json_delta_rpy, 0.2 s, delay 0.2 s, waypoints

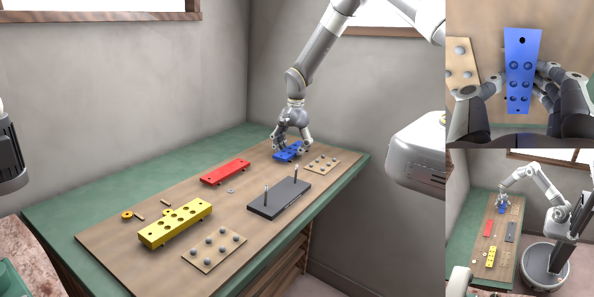R 607 -223 39, 0 0 -100, 100 10 0, 50, tips 0 -37 175, 30 36 178, 0 36 178, -30 36 178. Base. Camera -1 708 516, 67 -62 -40, -68 -73 0

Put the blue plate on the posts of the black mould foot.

{"arm": {"position": {"x": -5.8, "y": 14.7, "z": 51.4}, "rotation": {"roll": -0.1, "pitch": 0.3, "yaw": 0.2}, "grip": 0.24, "thumb": {"thumb_x": 0.0, "thumb_y": 31.7, "thumb_z": -10.9}, "index": {"index_x": 0.0, "index_y": -19.0, "index_z": -4.0}, "middle": {"middle_x": 0.0, "middle_y": -19.0, "middle_z": -4.0}, "ring": {"ring_x": 0.0, "ring_y": -19.0, "ring_z": -5.0}}}
